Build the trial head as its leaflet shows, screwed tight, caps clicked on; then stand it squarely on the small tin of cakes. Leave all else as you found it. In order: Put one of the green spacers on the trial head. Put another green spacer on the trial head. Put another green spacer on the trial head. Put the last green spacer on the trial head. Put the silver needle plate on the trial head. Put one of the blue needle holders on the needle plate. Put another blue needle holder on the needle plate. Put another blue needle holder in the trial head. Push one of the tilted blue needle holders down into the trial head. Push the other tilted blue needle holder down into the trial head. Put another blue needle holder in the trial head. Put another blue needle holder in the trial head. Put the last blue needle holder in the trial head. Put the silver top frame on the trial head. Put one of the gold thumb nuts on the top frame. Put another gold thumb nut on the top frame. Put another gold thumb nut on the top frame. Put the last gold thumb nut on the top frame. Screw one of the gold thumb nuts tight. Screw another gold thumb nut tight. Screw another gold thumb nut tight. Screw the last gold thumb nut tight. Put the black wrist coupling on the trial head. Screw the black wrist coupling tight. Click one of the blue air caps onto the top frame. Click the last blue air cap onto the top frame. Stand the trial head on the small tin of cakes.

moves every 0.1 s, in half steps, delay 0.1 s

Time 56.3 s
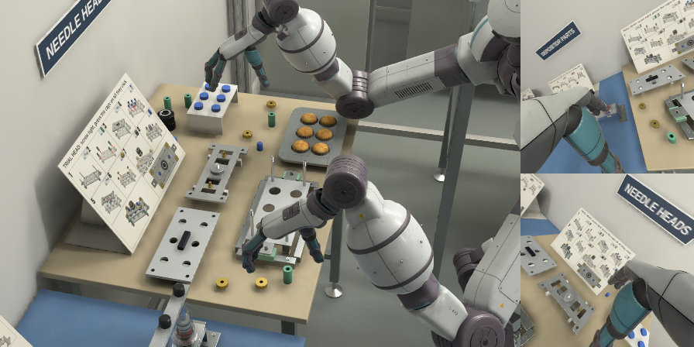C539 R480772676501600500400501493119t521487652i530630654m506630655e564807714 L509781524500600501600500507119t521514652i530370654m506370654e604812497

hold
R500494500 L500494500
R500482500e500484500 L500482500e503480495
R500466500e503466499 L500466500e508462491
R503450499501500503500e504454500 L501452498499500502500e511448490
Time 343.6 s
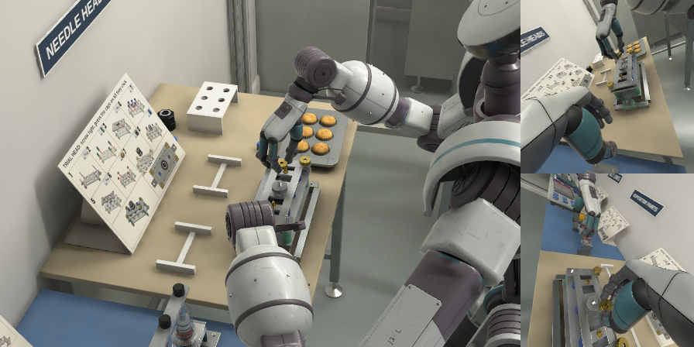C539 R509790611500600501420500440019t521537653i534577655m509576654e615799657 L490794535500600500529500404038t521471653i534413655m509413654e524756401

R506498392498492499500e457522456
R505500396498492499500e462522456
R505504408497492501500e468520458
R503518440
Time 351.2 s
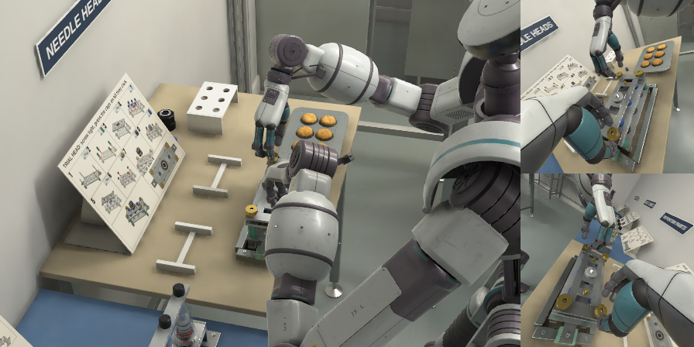C539 R503796636500600500452500412038t521529653i534587655m509587655e612788668 L512796579500600500559500420038t521471653i534413655m509413654e513787453

R501528503t500509500i500491500m500491500 L498526506t500492500i500508500m500508500
R499516502t500511500i500490500m500490500 L500514504t500490500i500510500m500510500
R500506500t500510500i500494500m500494500 Lt500490500m500507500
Rt500501499i500498499m500499499 L498502499t500499499i500500499m500500499
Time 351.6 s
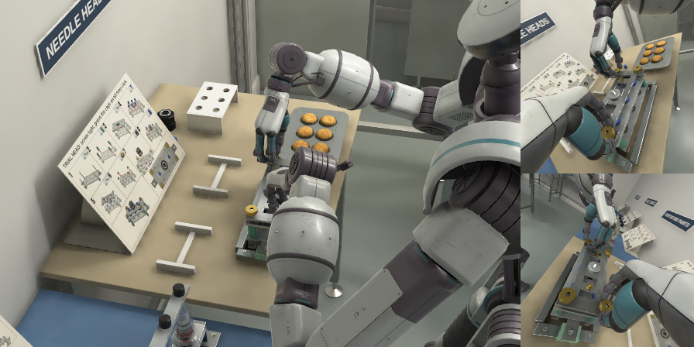C539 R503801636500600500452500412023t522536654i534579655m509579655e614790667 L511801580500600500559500420023t521465653i534421655m509421655e515789452

R502504501t501507497i499496498m499497497 Lt501494497i499501498m499500498
Rt501512496i499494498m499494497 Lt501489496i499504498m499503497
Rt501513496i499494498 L499502502
Rt501513497i499493498m500493498 L499500502t501489497i499505499m500504499
Li499505499
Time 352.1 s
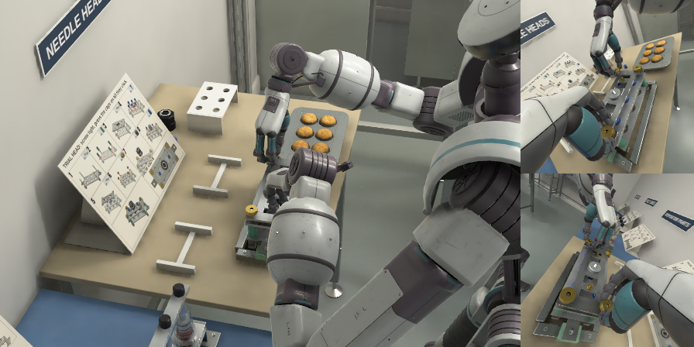C539 R503802636500600500452500412020t521538653i534578655m509578654e614790667 L511801579500600500560500420020t522463652i533422654m508422653e515790452

R499500502500502500500 L499500502500502500500
R499500502500510500500 L499500502500512500500
R499500502500524500500 L499500502500526500500
R499500502500548500500 L497500501500548500500t500489497
R502502501500568500500e547528475 L497500501501568498500
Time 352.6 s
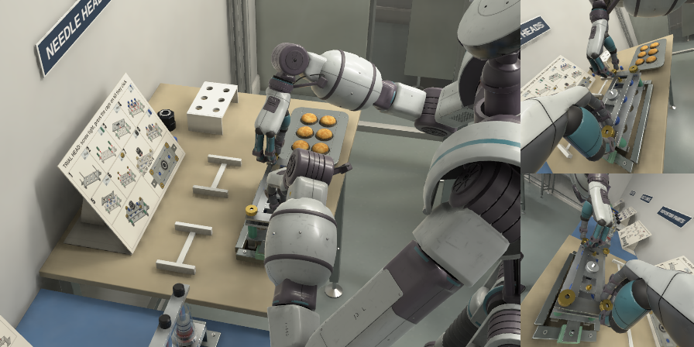C539 R503802636500600500444500417020t521538653i534577655m509578654e616791666 L511801579500600500552500414020t522463652i533422654m509423653e514788450

R502502501500582500500t501511497 L497500501501582498500
R501500503500592500500t501512497i498492498e541542455 L496500502501590498500
R501502503501594503500 L496500502499594497500
R502502504501594503500e508552436 L496500502499596497500
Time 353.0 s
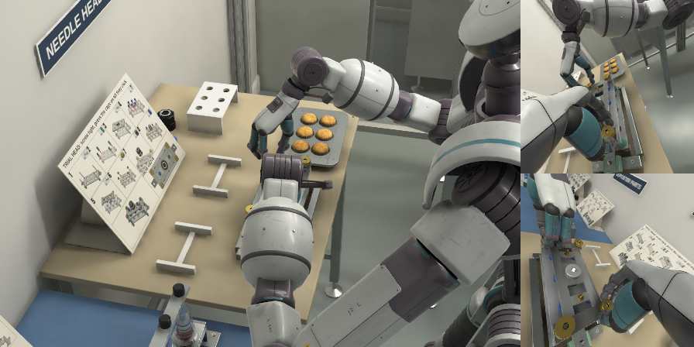C539 R503802636501600499408501462020t522538653i535578655m509578654e625798660 L511801579499600499496499400020t522463652i533422654m509423653e507776445

R503502502502590501500 L496500502500590496500
R502502501501584498500 L496500502499582497500
R501500503503566499500 L498500503499566497500
R502502504503544499500t500511497 L498500503498546499500t500491498i499507498
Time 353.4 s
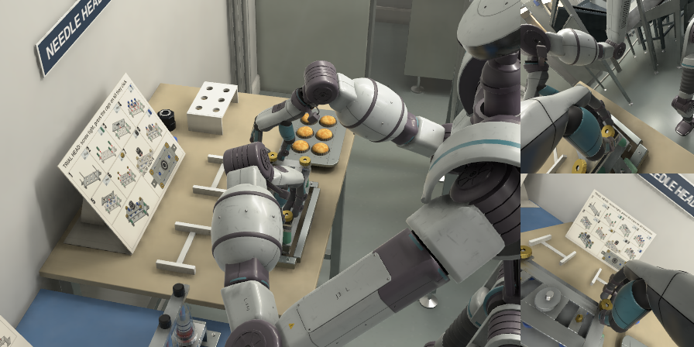C539 R503802636500600499404500528020t522538653i534578655m509578654e623808646 L511801579499600501435500424020t522462652i533421654m509422653e498769453

R503500502503516499500t500506499i499496499m500497499 L501498503498518499500t500496499i500503499m500502499
R502498504501490498500t499500500i499500500m500501500 L501498503498492499500t500501500i500501500m500501500
R502498504501462498500i500501500 L501496503498464499500i500499500m500499500
R501498503503438499500t499500500m500501500 L502496501499440502500
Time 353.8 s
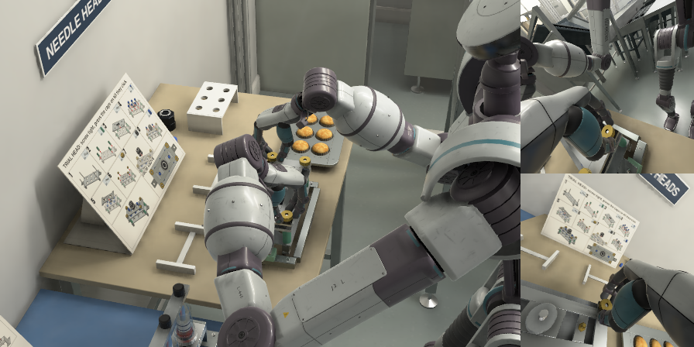C539 R503801636500600499409500542021t523537653i535579655m509578654e621810642 L511801580500600500424500435021t522463652i534421654m509422654e497768457

R499498502502422501500t500499500i500500499m500502500 L501498498499424502500t500500499i500499500m500498500
R500498500500412500500t500498500i500501500m500503500e519452567 L503498499502414501500t500501500i500498500m500498500
R500498500498408499500t500494499i500505499m500506500 L503500499502410501500t501505500i499493500m500494500e539532458
R498500499497406501500t499493500i499508499m500507500 L503500499502410501500t501507501i500494500m500493501
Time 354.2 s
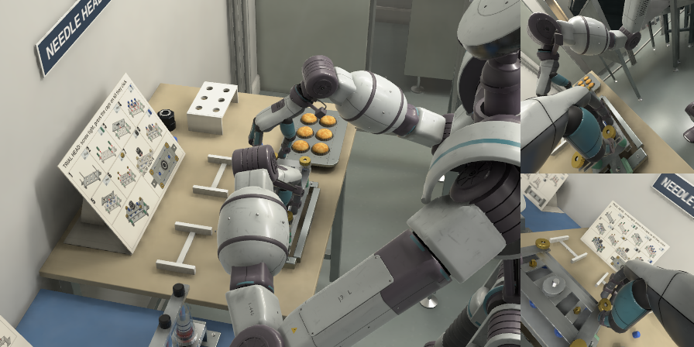C539 R503801636500600501400500491025t523536653i535582655m509580654e626802655 L511800580500600499468499405025t521465652i534419655m509420654e501771447

R497500501497408501500i499506499e471456548 L503502499502412501500t500506501
R497500501497414501500i499502500 L502500501502416504500t500502501
R497502501498422499500t499503500i500498500m500498500 L502502501501424503500t500498500i500502500m500502500
R497500501498440499500t500507500i500495500m500494500e455478514 L502502501501442503500t500494500i500505500m500506500
